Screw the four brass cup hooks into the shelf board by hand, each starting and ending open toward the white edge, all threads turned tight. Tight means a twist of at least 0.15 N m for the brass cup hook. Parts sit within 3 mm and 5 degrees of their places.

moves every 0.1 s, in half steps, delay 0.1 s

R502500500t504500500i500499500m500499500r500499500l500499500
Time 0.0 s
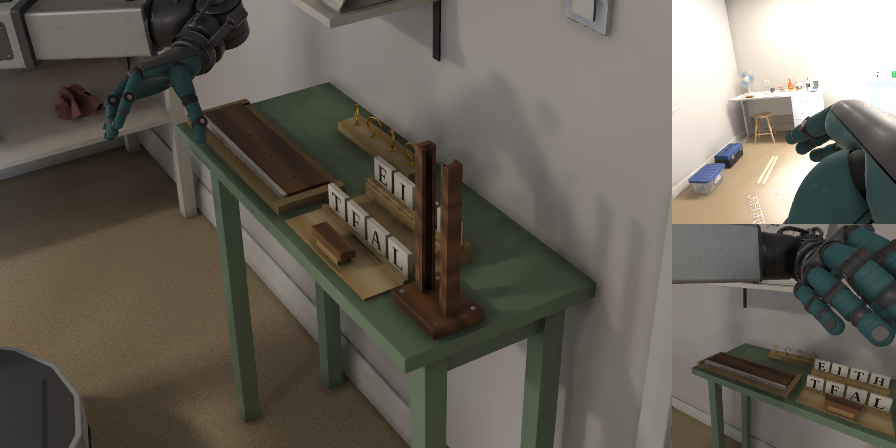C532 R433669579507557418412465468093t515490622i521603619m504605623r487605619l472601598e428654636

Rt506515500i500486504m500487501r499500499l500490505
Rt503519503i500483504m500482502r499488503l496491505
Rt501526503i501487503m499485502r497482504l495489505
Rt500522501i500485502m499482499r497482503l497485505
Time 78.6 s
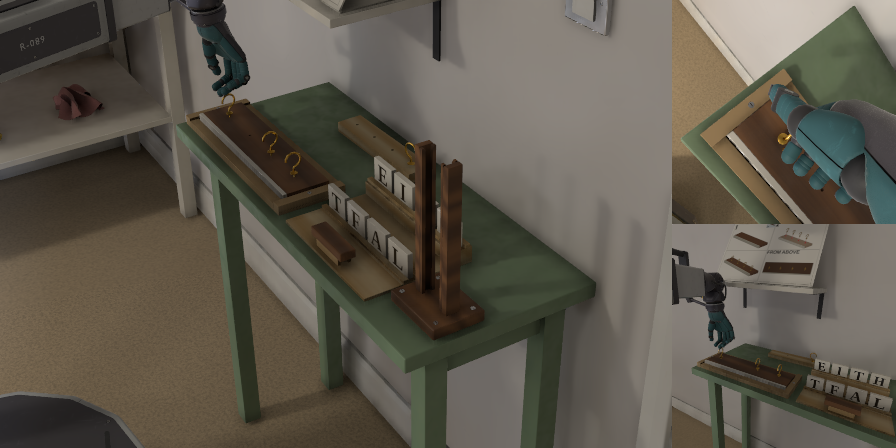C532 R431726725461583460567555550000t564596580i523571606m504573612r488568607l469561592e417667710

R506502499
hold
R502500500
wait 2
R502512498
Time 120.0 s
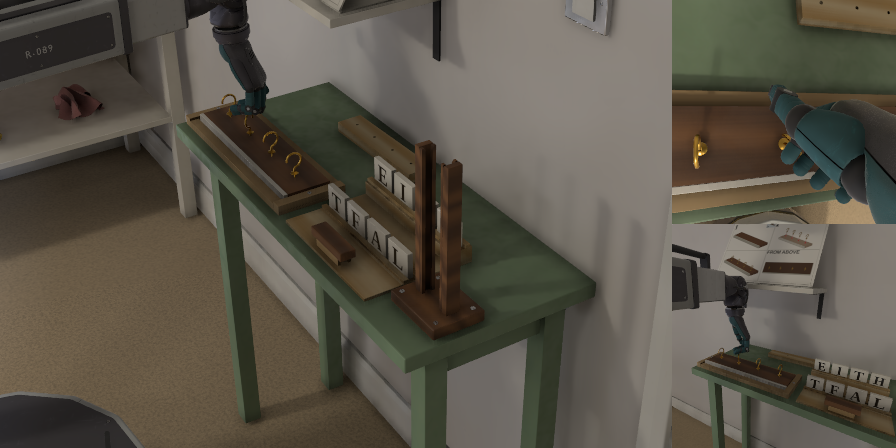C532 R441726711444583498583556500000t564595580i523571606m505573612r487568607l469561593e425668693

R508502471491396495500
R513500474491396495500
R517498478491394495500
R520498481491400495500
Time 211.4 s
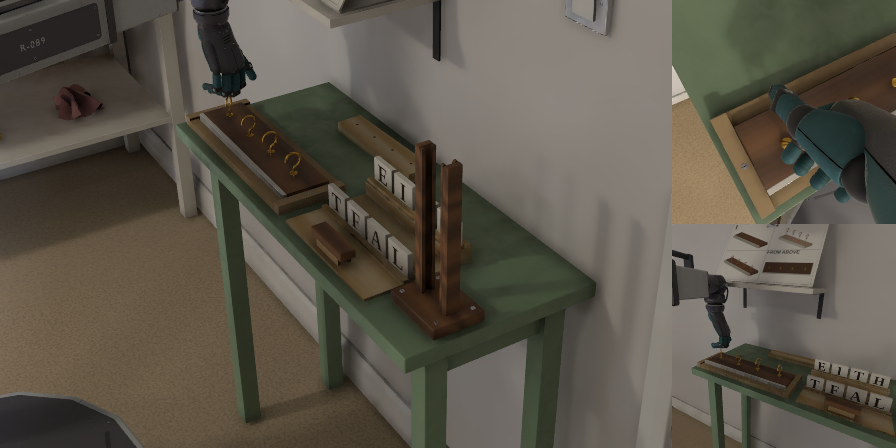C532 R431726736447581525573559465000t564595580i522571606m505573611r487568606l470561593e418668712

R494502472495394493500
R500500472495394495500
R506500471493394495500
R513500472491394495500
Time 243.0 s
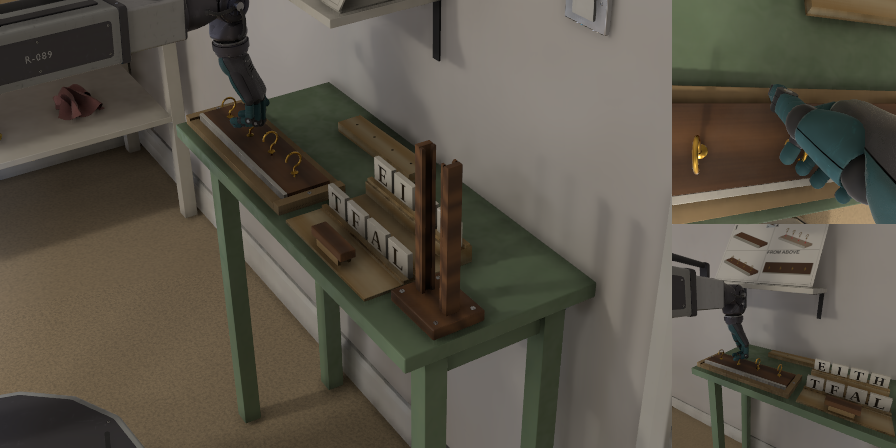C532 R441733714445583510581555483000t564595580i524569605m503574612r488568606l469561593e425674695

Ri495508502
hold
R504506501502502504500i494509502m506494499
R504506503502508504500
R505508505502514504500
R505508505503512506500i493509502
Ri493510502m506493498
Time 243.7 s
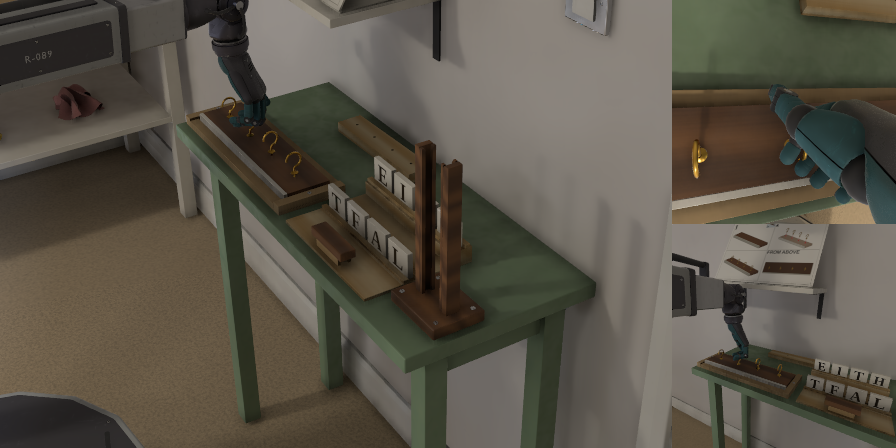C532 R441733714446583513580555478000t564595580i524569605m503574612r488568606l469561593e425674695

Rm507493498
Ri492510502
hold
Ri492511502
R504510499502494504500i490516503m509498500r499505502l500504501
R503512490500456502500i488526502m511507503r499515504l499511503
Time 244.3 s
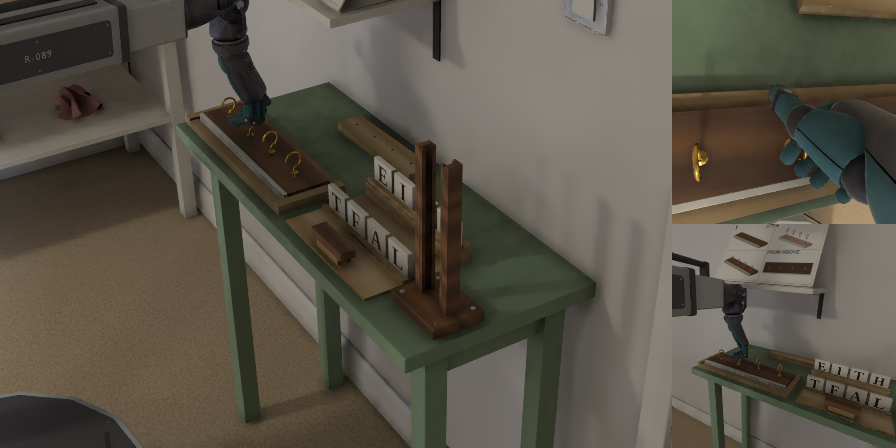C532 R441733714446583513580556479000t564595580i523569606m503573612r488569606l469562593e425674695

R501512480498418500500i487529502m514517504r499517504
R505514477496408501500i487530501m514518502r499514503l498511502
R511514478496418501500i487531498m516520501
R513514488498450502500i488532495m515521500
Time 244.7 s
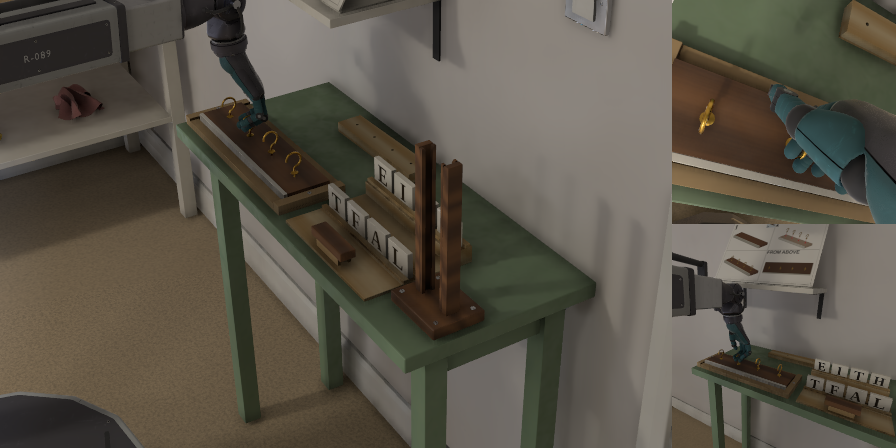C532 R440733709450585480582553522000t564595580i520581609m506579615r486586611l468574596e424674694

Ri490532494m514519500
R517514504499496508500i490531493m515520499l500501500
R521514507i491529493m515520498
R523514507i492530492m514514496
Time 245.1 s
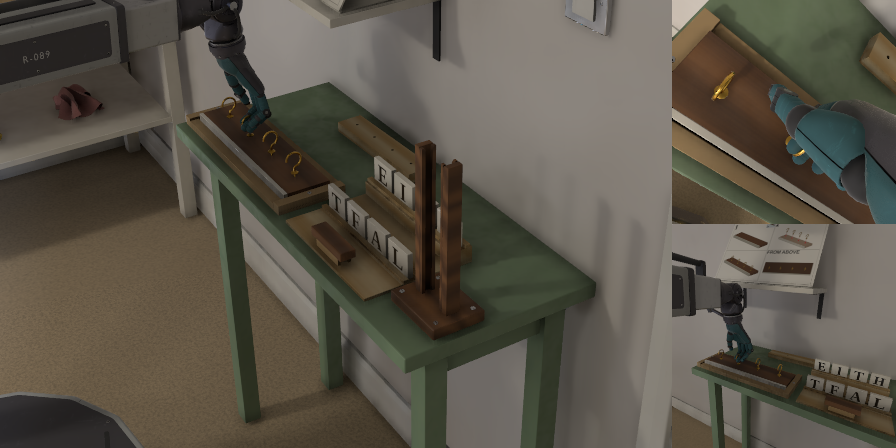C532 R440732708455585474578552534000t564595580i520586610m507594617r486587611l467576596e424674693

R523514507i492529492
R521508507i491519493m512515497
R521504509i491519494m511517497
R519496508499498504500i492518495m510518498
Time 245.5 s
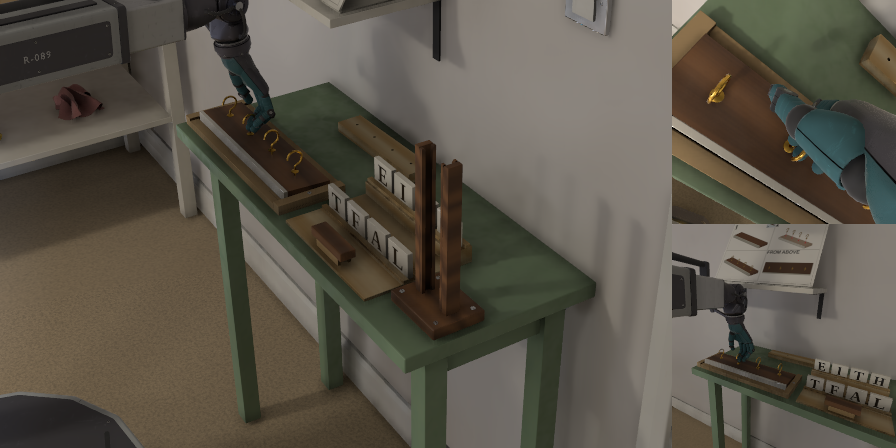C532 R442732708454585474578553534000t564595580i522595609m508589616r486587611l467576596e427673694

R515488506i492517496m510519498
R513478504i493515496m509518498
R508470501i493512497m508515498
R504462499i494509497m507512498
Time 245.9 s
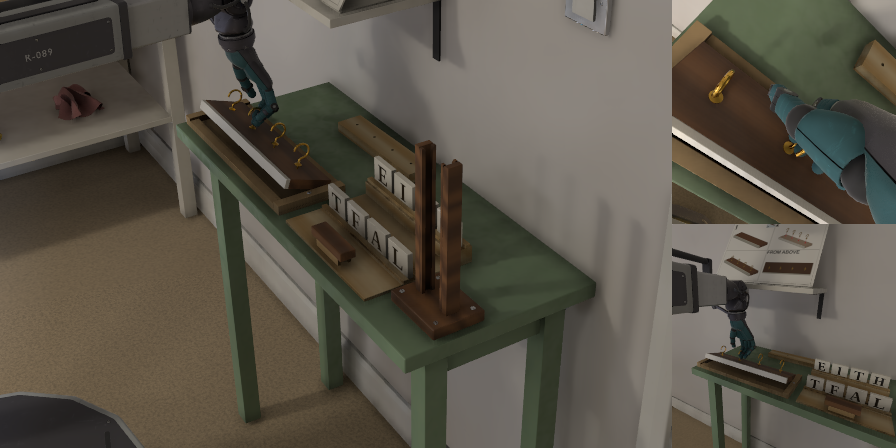C532 R444728709453584473577554533000t564595580i523603608m509600616r486587611l467576596e428669695

R500462498i494500500m506505499
R500474498i494496502m505501499
Ri494488503m504496500
Ri495490503m502496500
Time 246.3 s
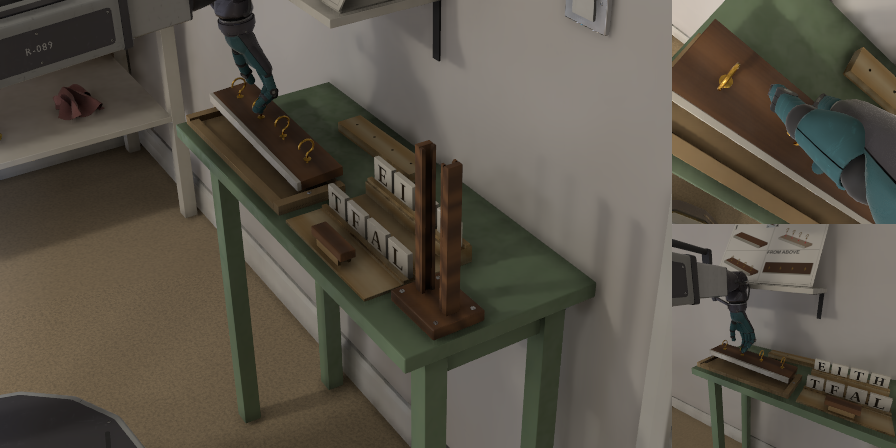C532 R443722709452584473577555534000t564595580i521607608m510608614r486587611l467576596e428665695

Ri496487501m501494500
Ri496490500m501492500
Ri497488499m501491500
Ri500492500m499490501r500497500l500498500
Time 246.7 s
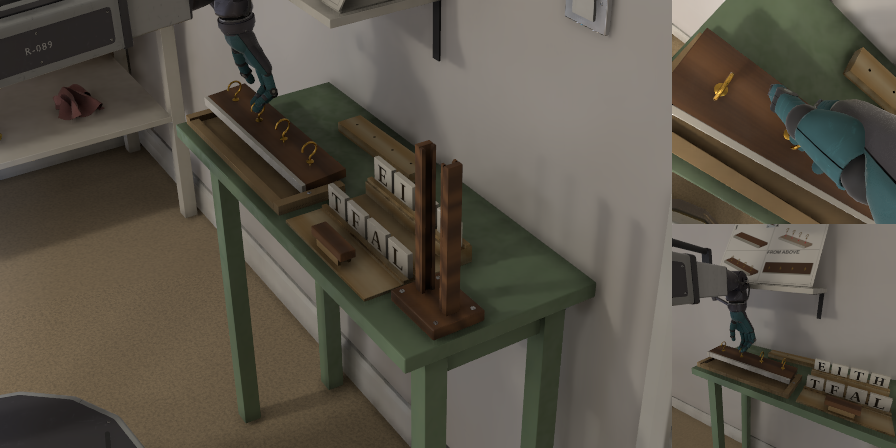C532 R443723709452583473576555534000t564595580i520594609m509600615r486587611l467576596e428665695

R503498494i503496500m497494501r501486497l502489498
R506498485500498500500r501484497l502487498
R514498470r501485496l502488497
R521500457500496500500t500501500i501495500m499494499r500496499l500497499
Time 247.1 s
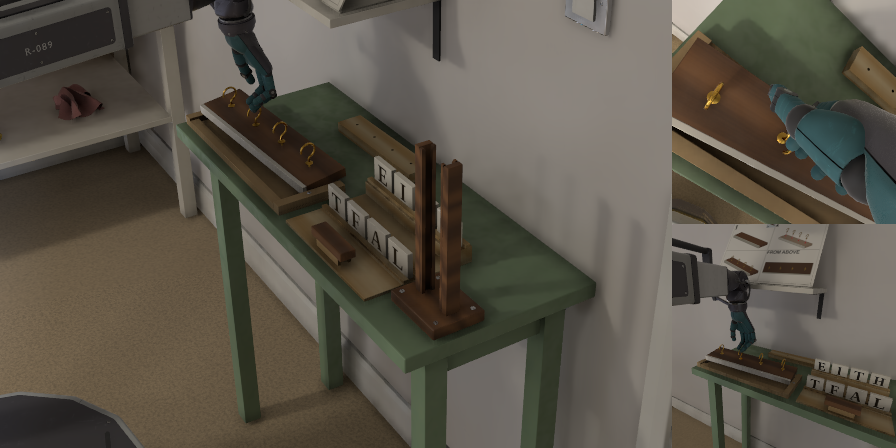C532 R444722707452583472576555534000t564595580i523588609m506593616r487574609l469566594e429665692

R524500451500494500500t498501500i500493499m499492499r500495498l500497499
R525500446500494498500t496502499i500492499m499491499r500494497l500496498
R524500449500494498500i500491498m500490498r501493497l501496498
R522504453t495502499i500491498m500490497r501493497l501496498
